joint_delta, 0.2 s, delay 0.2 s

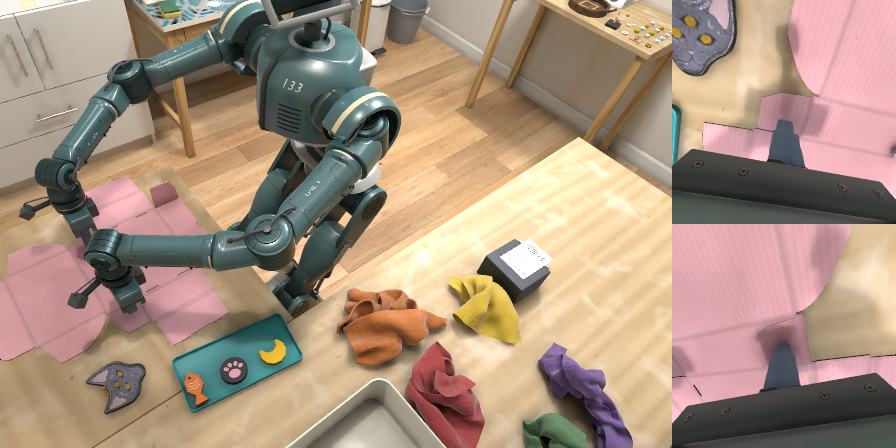R joints 75 15 -84 54 -97 78 -143, 589 -95 19, 1 13 -99, 1 -99 -13, 0. L joints 77 19 -86 59 -100 83 -139, 583 132 34, 1 -1 -100, 2 -100 1, 0. Torso joints 347. Base. Camera 639 759 985, -46 -45 -76, -78 62 10

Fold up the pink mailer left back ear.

R495497498496499495497500 L496570503526507497456500
